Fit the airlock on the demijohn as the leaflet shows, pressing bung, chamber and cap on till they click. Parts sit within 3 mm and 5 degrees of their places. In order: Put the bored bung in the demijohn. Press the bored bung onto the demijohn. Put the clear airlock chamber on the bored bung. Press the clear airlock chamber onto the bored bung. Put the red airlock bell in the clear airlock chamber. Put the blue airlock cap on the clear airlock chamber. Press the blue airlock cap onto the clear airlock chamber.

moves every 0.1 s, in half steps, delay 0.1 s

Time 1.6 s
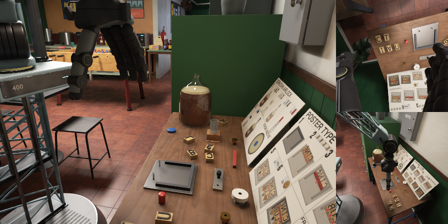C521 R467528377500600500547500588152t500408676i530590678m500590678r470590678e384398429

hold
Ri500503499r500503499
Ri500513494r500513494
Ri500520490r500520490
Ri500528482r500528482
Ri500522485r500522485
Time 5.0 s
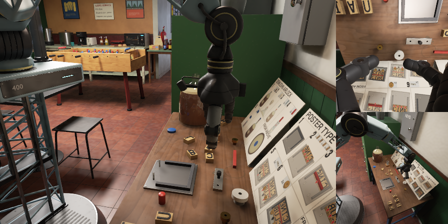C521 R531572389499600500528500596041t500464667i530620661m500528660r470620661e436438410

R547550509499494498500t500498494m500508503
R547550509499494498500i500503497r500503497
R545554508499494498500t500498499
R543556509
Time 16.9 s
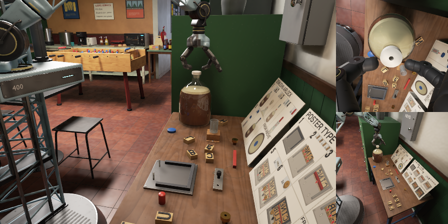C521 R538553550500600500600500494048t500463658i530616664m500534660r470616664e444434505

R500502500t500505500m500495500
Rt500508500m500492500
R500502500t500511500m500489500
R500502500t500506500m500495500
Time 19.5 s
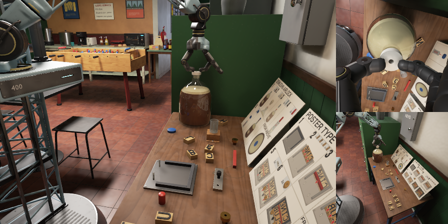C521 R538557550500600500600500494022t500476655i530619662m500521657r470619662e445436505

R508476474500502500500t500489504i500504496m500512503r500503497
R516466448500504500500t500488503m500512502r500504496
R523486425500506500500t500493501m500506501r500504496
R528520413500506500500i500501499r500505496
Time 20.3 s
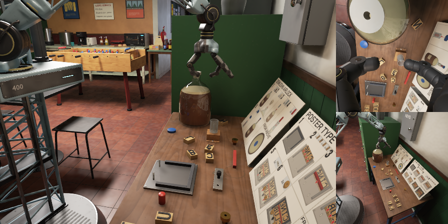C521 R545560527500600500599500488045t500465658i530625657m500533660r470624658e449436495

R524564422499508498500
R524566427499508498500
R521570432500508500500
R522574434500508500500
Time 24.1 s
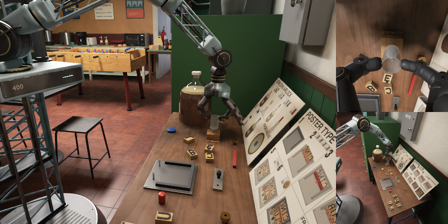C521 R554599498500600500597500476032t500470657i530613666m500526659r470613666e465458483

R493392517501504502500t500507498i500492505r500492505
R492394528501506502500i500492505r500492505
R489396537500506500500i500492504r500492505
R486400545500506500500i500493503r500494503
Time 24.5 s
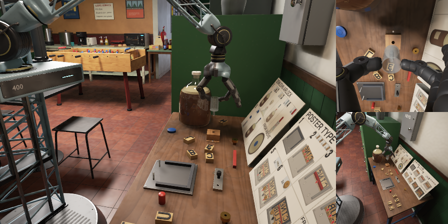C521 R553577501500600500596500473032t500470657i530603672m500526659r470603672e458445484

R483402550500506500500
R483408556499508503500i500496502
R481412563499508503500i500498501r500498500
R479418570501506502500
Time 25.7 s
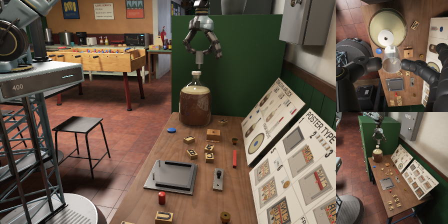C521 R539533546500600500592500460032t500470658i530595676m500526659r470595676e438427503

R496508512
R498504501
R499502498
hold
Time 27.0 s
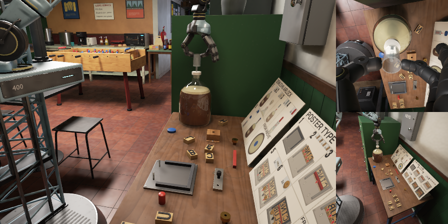C521 R538538551500600500592500460032t500470658i530595676m500526659r470595676e439429506

R499510498
R499510498
R500510500
R500512500
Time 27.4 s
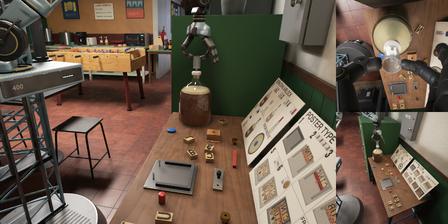C521 R538540551499600500592500460032t500470658i530595676m500526659r470595676e439430506

R500512500
R499510498
R499510498
R500512500
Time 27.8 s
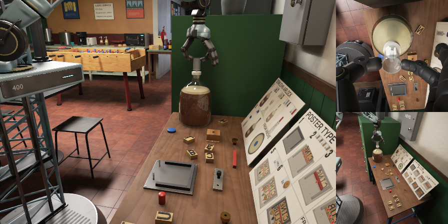C521 R538543551500600500592500460032t500470658i530595676m500526659r470595676e440431506

R498512501
R498510501
R499508498
R500498500
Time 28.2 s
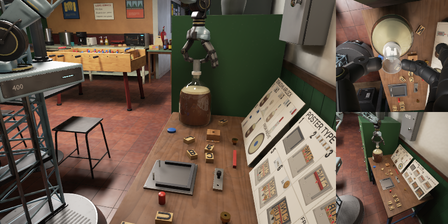C521 R538545551500600500592500460032t500470657i530595676m500526659r470595676e441431507

hold
hold
hold
hold
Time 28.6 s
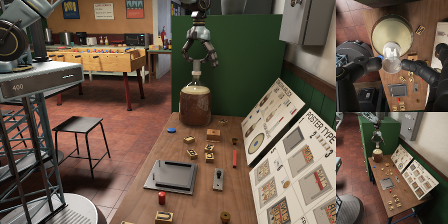C521 R538545551500600500592500460032t500470658i530595676m500526659r470595676e440431507

hold
Rt500503499m500494498
R499498498t500500499m500499500
Rt500499500m500501500
hold
Rt500499500m500501500
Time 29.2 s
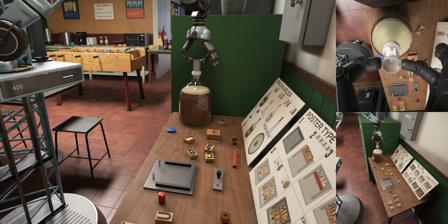C521 R538544550500600500592500460035t500469658i530595676m500527660r470595676e440431507

R500496500t500499500
R500486500t500498500m500501500
R498474501t500498500
R499470498499502498500
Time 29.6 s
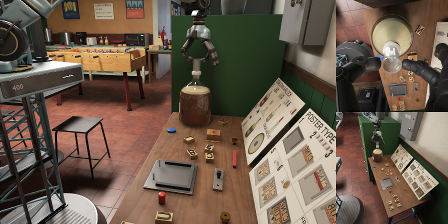C521 R538542551500600500592500460038t500467658i530595676m500529660r470595676e440430506

R501474496t500501500i500510495m500501500r500510495
R501484497t500501500i500519489r500519489
Ri500520488m500501500r500520488
Ri500519487r500518488
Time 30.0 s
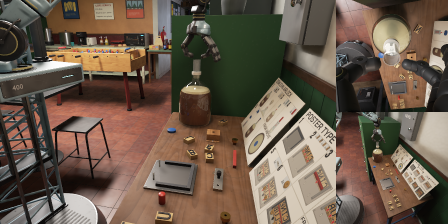C521 R538538550500600500591500459038t500468658i530607670m500529660r470608669e438429506

Ri500513491r500512491
Rt500502500i500509493m500498500r500509493
R499502498t500506500m500495500
Rt500509500m500491500
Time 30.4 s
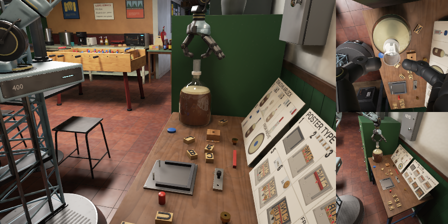C521 R538538550500600500591500459037t500468657i530623658m500529660r470623658e439429506

R500504500t500511500m500489500
R500504500t500501499m500497498r500499501
R500504500t500506497i500495504m500488494r500495505
R499504498t500498500i500500499m500498500r500499500
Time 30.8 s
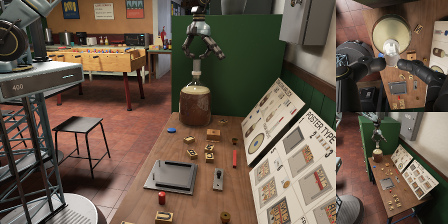C521 R538539550500600500591500459019t500476657i530623658m500519658r470624658e439429506

Rt500502501i500501499m500498502r500501499
Rt500502501
Rt500503499i500501500m500496499r500501499
Rt500509495i500495505m500485492r500494505
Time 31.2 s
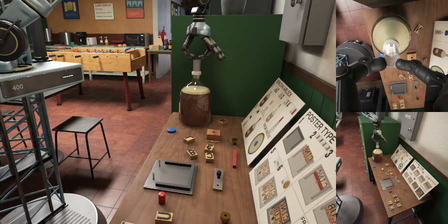C521 R538540550500600500591500459015t500478658i530625657m500517660r470625657e439429506

R500500500t500502500i500500501m500501500r500501500
R500508500i500501499
R500518500t500498503
R500522500m500504502
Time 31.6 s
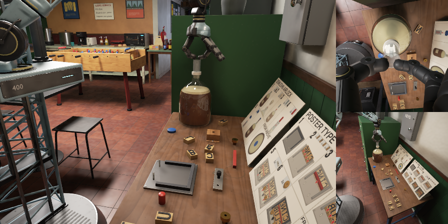C521 R538541550500600500591500459009t500482656i530623659m500515658r470624657e439430506

R499528498
R499536498m500503503
R499542498t500498503
hold
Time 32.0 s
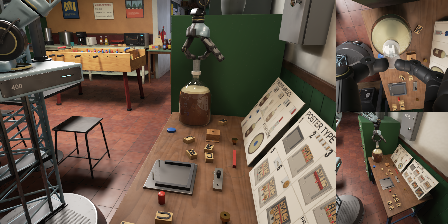C521 R538542550501600500591499459010t500482654i530623658m500515657r470625657e440430506

Ri500501499m500502503r500499501
Rt500498503i500500499r500497502
Ri500499500r500497503
R502534499i500502498
R500514500t500496504i500503497m500504504
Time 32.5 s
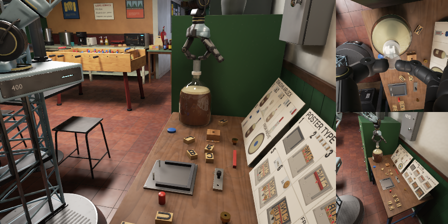C521 R538542550501600500591499459010t500482654i530619662m500515656r470623659e440430506

R498490494499500503500t500493504i500503497m500508504r500501499
R490476465t500490504i500503497m500510504r500502498
R481470430i500507494m500510502
R474484403500502500500m500505501r500502498
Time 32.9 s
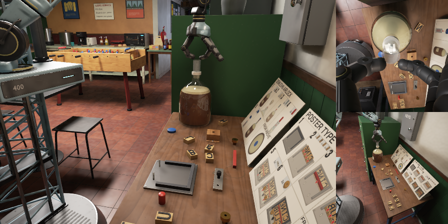C521 R537539546500600500591500459024t500475657i530617664m500523660r470623658e438428505

R472504398i500507494m500502500
R474520397500502500500
R471522396500504500500
R471524394
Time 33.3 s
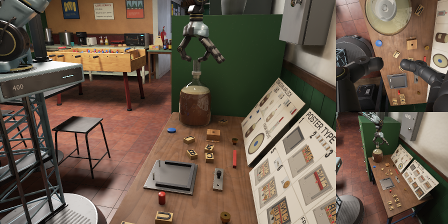C521 R530541522500600500590500457031t500472658i530625657m500526660r470625657e432418492

R472528398
R473532400499504503500
R472530398
R472532398500504500500
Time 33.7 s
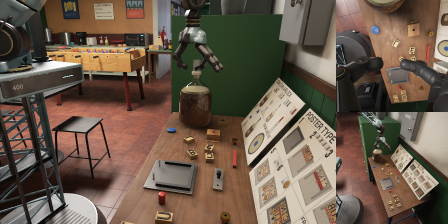C521 R524547500500600500590500456031t500472658i530625657m500526660r470625657e429414483

R473534400
R473534401500504500500
R473534401
R473536400498504501500
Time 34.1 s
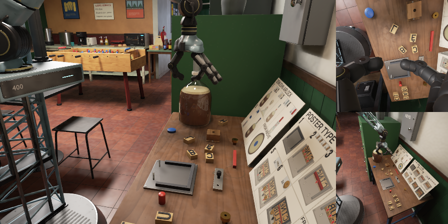C521 R519553482500600501589500454031t500472658i530625657m500526660r470625657e429413477

R473538400498504501500
R473540401500504500500
R473540401500504500500
R473540401500504500500
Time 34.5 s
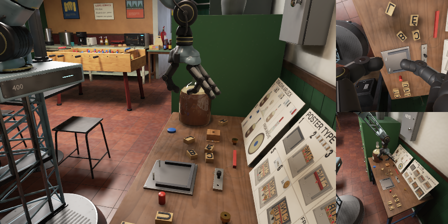C521 R514562461500600500587500451031t500472658i530625657m500526660r470625657e429413468

R473542401
R476544403500504500500
R474546403
R474546405497504499500
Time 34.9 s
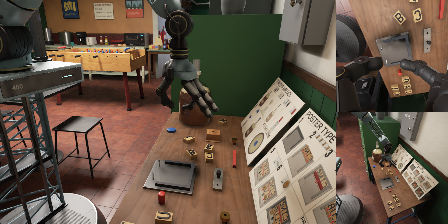C521 R508571441500600501586501449031t500472658i530625657m500526660r470625657e432416458

R474548405497504499500
R473550406
R474552405500502500500
R476554409500504500500
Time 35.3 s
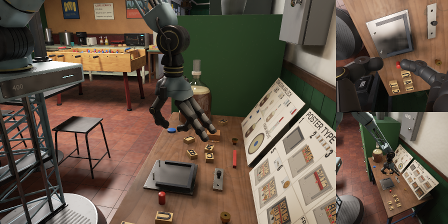C521 R502582419500600500585500447031t500472658i530625657m500526660r470625657e436422443

R476556411
R475562413
R476566417499502498500
R480572427500504500500
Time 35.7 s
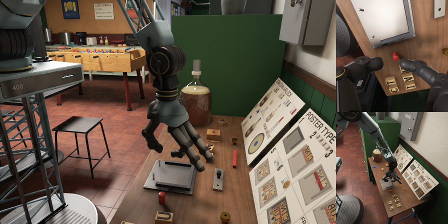C521 R497595400500600501584500446031t500472658i530625657m500526660r470625657e440430429

R484572440
R489562461
R494546481
R498524494
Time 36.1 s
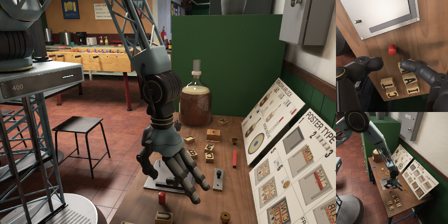C521 R495608391499600501583501445031t500472658i530625657m500526660r470625657e444440421

R500510500
R500502500
hold
hold
R500512500
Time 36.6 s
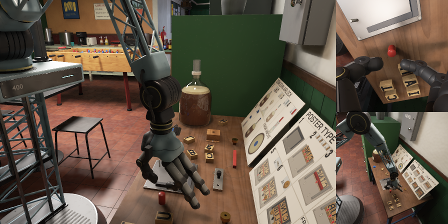C521 R495610391500600500583501445031t500472658i530625657m500526660r470625657e444441420

R500526500499502498500
R500538500
R500540500
R501536502
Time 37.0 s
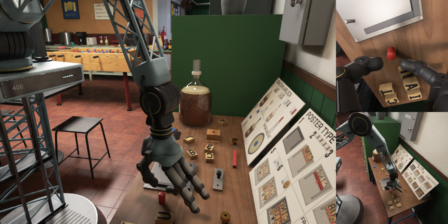C521 R495614391500600500583500444031t500472658i530625657m500526660r470625657e446444419

R500528500
R500516500
R500508500
hold
